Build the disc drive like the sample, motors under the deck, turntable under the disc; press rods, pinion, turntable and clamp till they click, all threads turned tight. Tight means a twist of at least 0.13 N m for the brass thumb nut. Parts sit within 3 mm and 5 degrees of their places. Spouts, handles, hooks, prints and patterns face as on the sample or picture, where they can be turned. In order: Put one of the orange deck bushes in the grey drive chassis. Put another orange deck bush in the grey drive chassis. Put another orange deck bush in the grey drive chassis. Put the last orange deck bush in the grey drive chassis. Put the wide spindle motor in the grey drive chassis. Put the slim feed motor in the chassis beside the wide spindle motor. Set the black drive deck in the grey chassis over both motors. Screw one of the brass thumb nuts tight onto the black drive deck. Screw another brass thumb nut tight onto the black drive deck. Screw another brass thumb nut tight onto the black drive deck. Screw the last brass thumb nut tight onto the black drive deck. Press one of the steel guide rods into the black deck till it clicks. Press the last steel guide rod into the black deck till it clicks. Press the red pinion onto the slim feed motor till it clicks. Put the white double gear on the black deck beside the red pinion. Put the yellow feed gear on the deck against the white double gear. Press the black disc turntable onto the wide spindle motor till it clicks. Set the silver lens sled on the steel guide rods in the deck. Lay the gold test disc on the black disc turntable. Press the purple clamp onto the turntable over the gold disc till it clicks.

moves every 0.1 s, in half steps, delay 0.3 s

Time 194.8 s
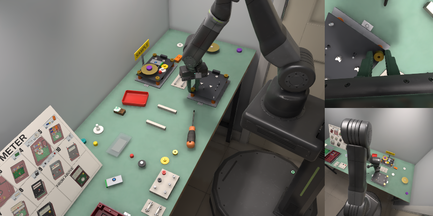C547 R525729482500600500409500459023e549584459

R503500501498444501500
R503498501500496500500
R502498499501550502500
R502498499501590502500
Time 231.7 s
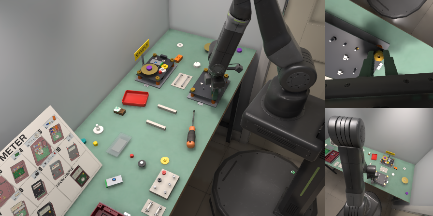C547 R547729470500600500506500400018e554580452

R500500500500446500500
R502500499500410500500
R502498499500394500500
R502498499500390500500
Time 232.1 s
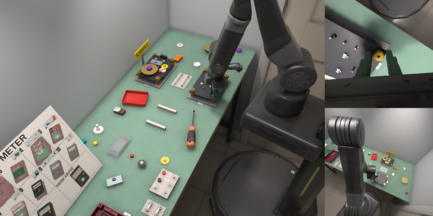C547 R547729470500600500525500403022e554580452

R503500501500390500500
R503500501500392500500
R500500500500392500500
R500500500500392500500
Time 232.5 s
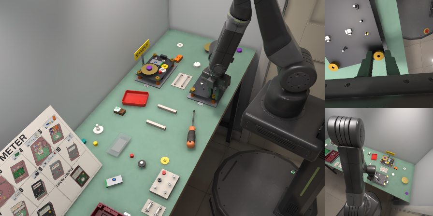C547 R547729470500600500588500452023e554580452

R502500499500390500500
R503498501500390500500
R503498501500392500500
R500500500500392500500
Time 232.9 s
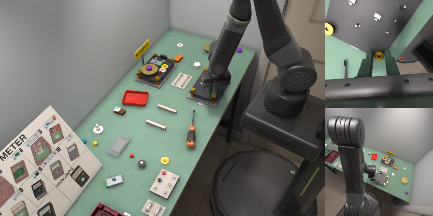C547 R547729470500600500595500532023e554580452

R500500500500392500500
R502500499500390500500
R503498501500390500500
R503498501500392500500
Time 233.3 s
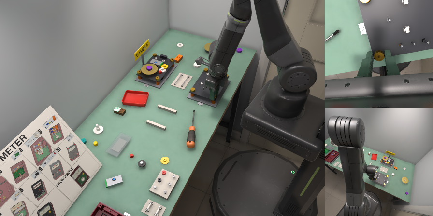C547 R547729470500600500541500591023e554580452

R500500500500392500500
R500500500500390500500
R502500499500390500500
R502498499500392500500
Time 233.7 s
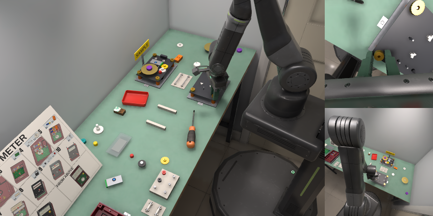C547 R547729470500600500461500592023e554580452

R502498499500392500500
R501500502501390502500
R501500502501390502500
R502500499500392500500
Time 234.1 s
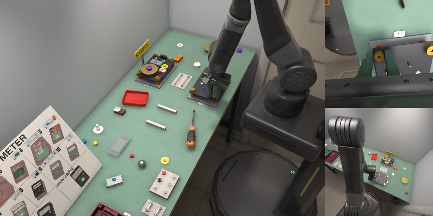C547 R547729470500600500406500533023e554580452

R502500499500392500500
R500500500500392500500
R503498501500390500500
R503498501500400500490
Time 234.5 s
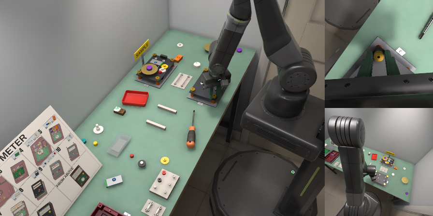C547 R547729470500600500412500453023e554580452

R502500499500444500500
R500500500500494500500
R500500500500548500500
R502498499501590502500
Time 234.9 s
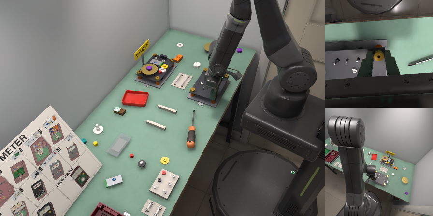C547 R547729470500600500459500409023e554580452

R502498499501608502500
R502498499500610500494
R502498499500610500500
R502498499500610500500
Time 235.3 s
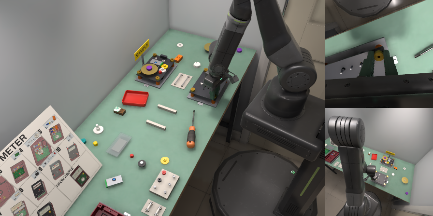C547 R547729470500600500417500444018e554580452

R502498499498610501500
R502498499500608500500
R502498499500608500500
R502498499500610500500
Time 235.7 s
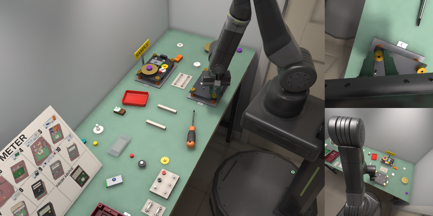C547 R547729470500600500403500524018e554580452

R502498499500610500500
R502498499500608500500
R502498499500608500500
R502498499500610500500
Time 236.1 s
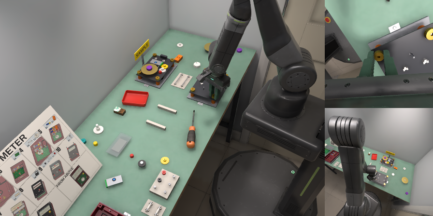C547 R547729470500600500452500587017e554580452

R502498499500610500500
R502498499500610500500
R502498499500608500500
R502498499500608500500
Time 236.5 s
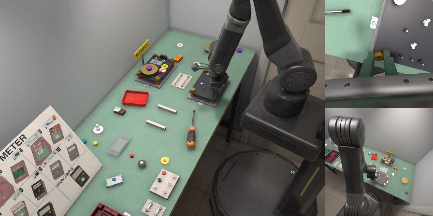C547 R547729470500600500532500595017e554580452

R502498499500610500500
R502498499500610500500
R502498499500608500500
R502498499500608500500
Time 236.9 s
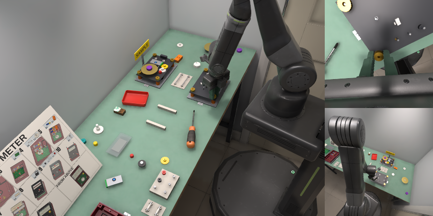C547 R547729470500600500591500541017e554580452

R502498499500610500500
R502498499500610500500
R502498499500610500500
R502498499500608500500
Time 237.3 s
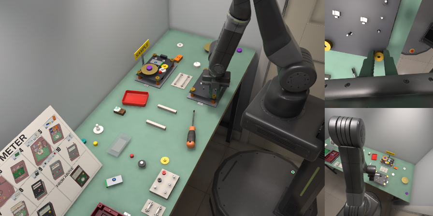C547 R547729470500600500592500460017e554580452

R502498499500608500500
R502498499500602500500
R502498499500564500500
R502498499500522500500
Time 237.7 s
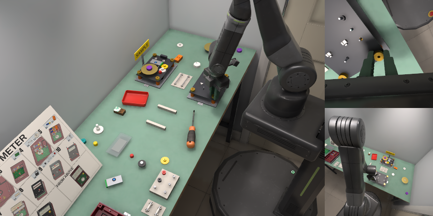C547 R547729470500600500533500406017e554580452

hold
hold
R502498499500494500510
R502498499500482500505
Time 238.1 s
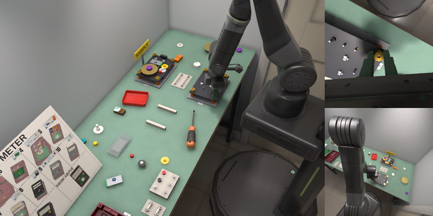C547 R547729470500600500505500400017e554580452

R502498499500446500500
R500498500500410500500
R500500500500394500500
R502500499500392500500
R502500499500392500500
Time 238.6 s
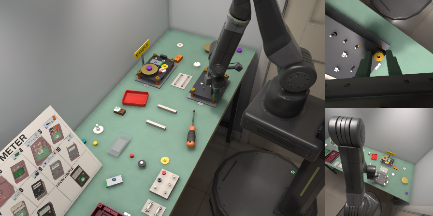C547 R547729470500600500534500406022e554580452

R500500500500392500500
R501500502500390500500
R503498501500390500500
R502498499500392500500
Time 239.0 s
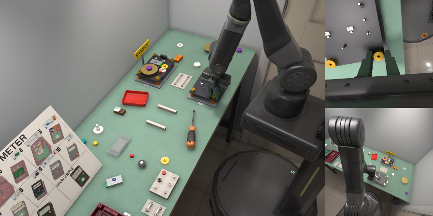C547 R547729470500600500592500460022e554580452

R502500499500392500500
R502500499500390500500
R503500501500390500500
R501498502500392500500
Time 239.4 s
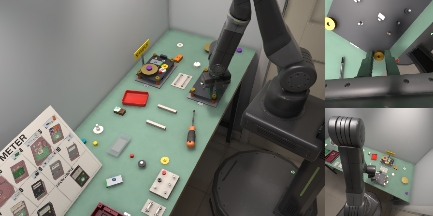C547 R547729470500600500591500541022e554580452

R500498500500392500500
R502500499500392500500
R502500499500390500500
R501500502500390500500
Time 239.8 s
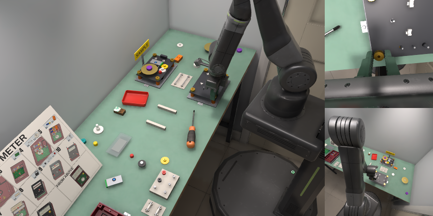C547 R547729470500600500532500595022e554580452

R501498502500392500500
R502498499500392500500
R502500499500390500500
R502500499500390500500
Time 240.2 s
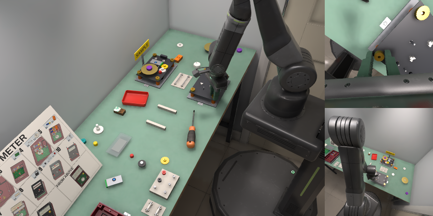C547 R547729470500600500451500587022e554580452

R500500500500392500500
R500498500500392500500
R503498501500390500500
R503500501501390502500
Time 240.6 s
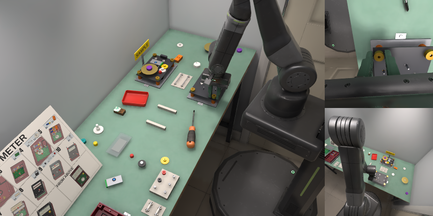C547 R547729470500600500403500523022e554580452

R502500499500392500500
R502500499500392500500
R500498500500400500490
R501498502500442500500
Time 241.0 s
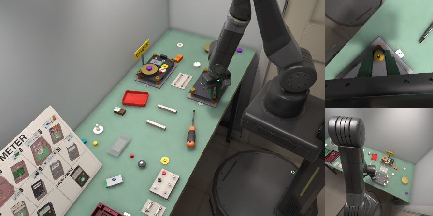C547 R547729470500600500417500444022e554580452

R501500502498494501500
R502500499498550501500
R502500499500592500500
R502500499500608500500
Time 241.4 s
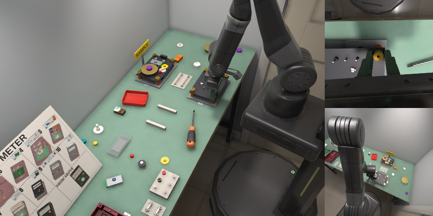C547 R547729470500600500459500409018e554580452

R502500499500610500494
R502500499500610500500
R502500499500608500500
R502500499500608500500
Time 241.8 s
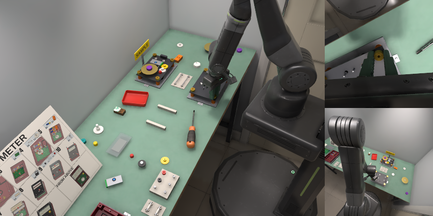C547 R547729470500600500411500453018e554580452

R502500499500610500500
R502500499500610500500
R502500499500608500500
R502500499500608500500
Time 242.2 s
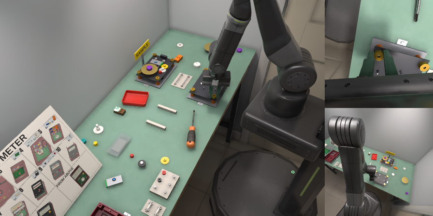C547 R547729470500600500406500533017e554580452

R500500500500610500500
R500500500500610500500
R500500500500610500500
R500500500500608500500
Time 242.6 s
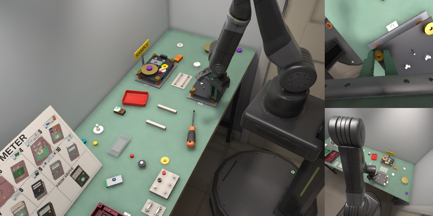C547 R547729470500600500461500592017e554580452

R500500500500608500500
R500500500500610500500
R500500500500610500500
R500500500500610500500
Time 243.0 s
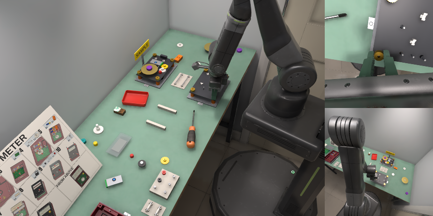C547 R547729470500600500541500591017e554580452

R500500500500608500500
R500500500500608500500
R500500500500610500500
R502500499500610500500
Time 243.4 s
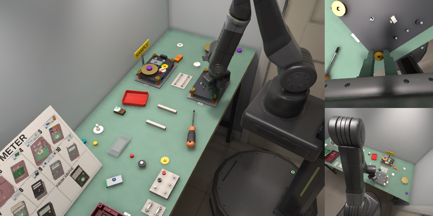C547 R547729470500600500595500531017e554580452

R502500499500608500500
R502500499500608500500
R502500499500610500500
R502500499500610500500
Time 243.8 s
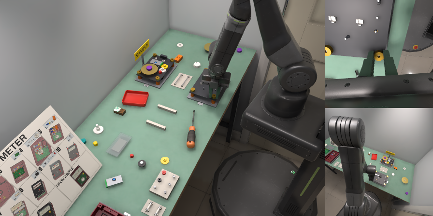C547 R547729470500600500587500451017e554580452

R502500499500602500500
R502500499500562500500
R502500499500522500500
hold
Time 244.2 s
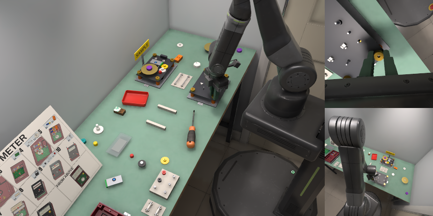C547 R547729470500600500523500403017e554580452

hold
R502500499500494500510
R502500499500482500505
R502500499500446500500
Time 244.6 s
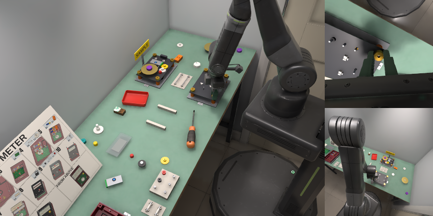C547 R547729470500600500504500400017e554580452

R502500499500410500500
R502500499500394500500
R500500500500392500500
R500500500500390500500
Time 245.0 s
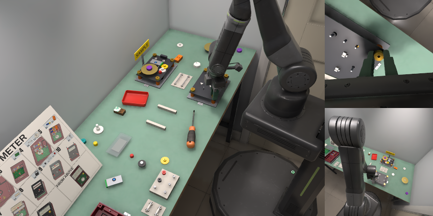C547 R547729470500600500533500406023e554580452

R502498499500390500500
R503498501500392500500
R503500501500392500500
R500500500500390500500
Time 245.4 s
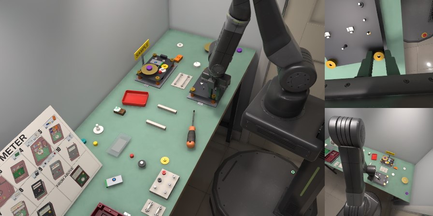C547 R547729470500600500592500461022e553580452

R500500500500390500500
R502500499500392500500
R503498501500392500500
R501498502500390500500
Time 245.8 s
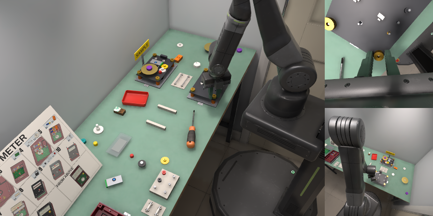C547 R547729470500600500591500541022e553580452

R500500500500390500500
R502500499500392500500
R502500499500392500500
R503498501500390500500
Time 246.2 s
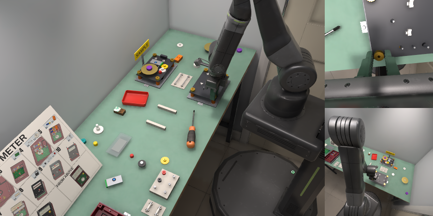C547 R547729470500600500531500595022e553580452

R500498500500390500500
R500500500500392500500
R502500499500392500500
R503500501500390500500
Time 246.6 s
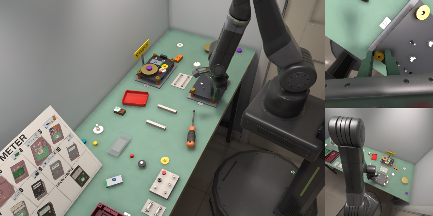C547 R547729470500600500451500587022e554580452

R503500501500390500500
R500500500500392500500
R500498500500392500500
R502498499500390500500
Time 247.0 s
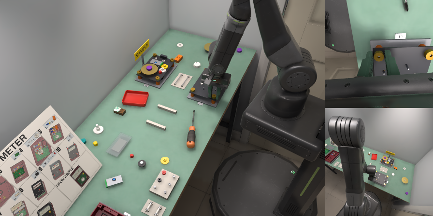C547 R547729470500600500403500523022e553580452

R503500501500390500500
R503500501500392500500
R502498499500400500490
R500498500498442501500
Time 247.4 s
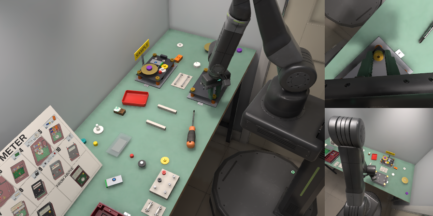C547 R547729470500600500417500444022e553580452

R500500500498494501500
R503500501500550500500
R502500499500590500500
R502500499500606500500
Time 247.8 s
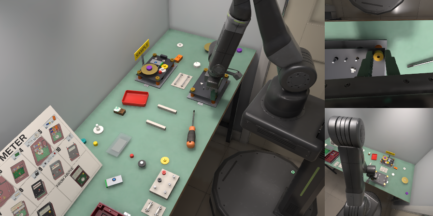C547 R547729470500600500459500409022e554580453

R502500499500610500494
R502500499500610500500
R502500499500608500500
R502500499500608500500
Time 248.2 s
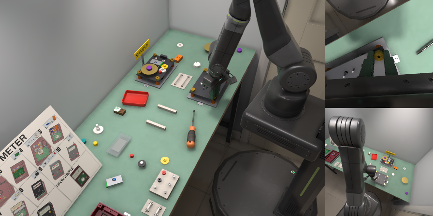C547 R547729470500600500412500453018e554580453

R502500499500610500500
R502500499500610500500
R502500499500610500500
R502500499500610500500
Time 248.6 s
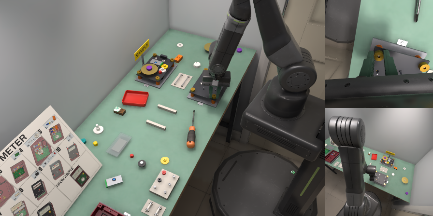C547 R547729470500600500406500533018e554580452

R502500499500608500500
R502500499500608500500
R502500499500610500500
R502500499500610500500
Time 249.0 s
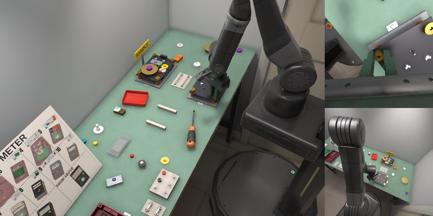C547 R547729470500600500461500592018e553580452

R502500499500608500500
R502500499500608500500
R502500499500610500500
R502500499500610500500
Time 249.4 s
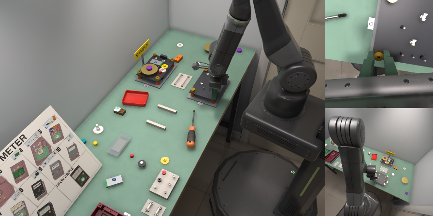C547 R547729470500600500541500591018e553580452

R502500499500610500500
R502500499500608500500
R502500499500608500500
R502500499500610500500
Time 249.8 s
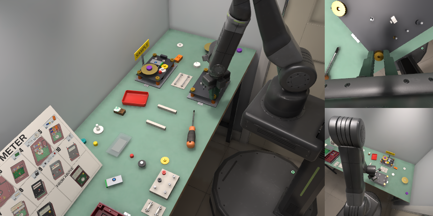C547 R547729470500600500595500531018e553580452

R502500499500610500500
R502500499500610500500
R502500499500608500500
R502500499500608500500
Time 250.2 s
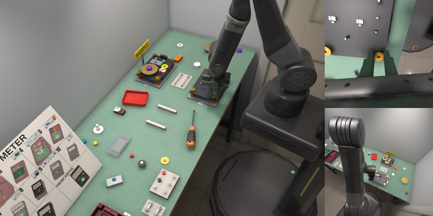C547 R547729470500600500587500451018e553580452

R502500499500602500500
R502500499500564500500
R502500499500522500500
hold
